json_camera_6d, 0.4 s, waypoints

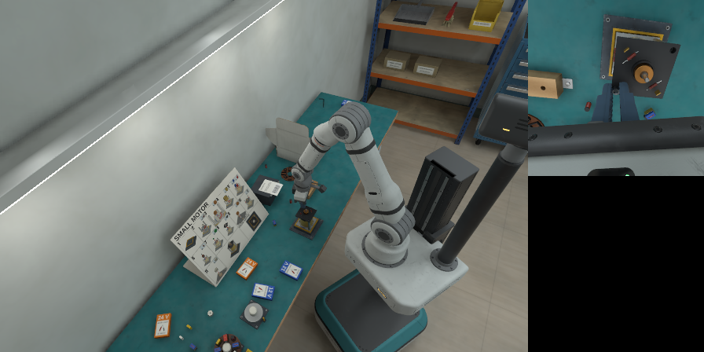R 178 126 1428, 11 67 74, -35 72 -60, 9. Base. Camera 1273, -11 -66 -74
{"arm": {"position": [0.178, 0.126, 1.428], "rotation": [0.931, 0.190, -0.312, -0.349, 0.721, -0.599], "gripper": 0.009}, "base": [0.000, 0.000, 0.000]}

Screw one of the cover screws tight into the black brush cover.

{"arm": {"position": [0.177, 0.126, 1.428], "rotation": [0.931, 0.191, -0.313, -0.349, 0.721, -0.599], "gripper": 0.024}, "base": [0.000, 0.000, 0.001]}
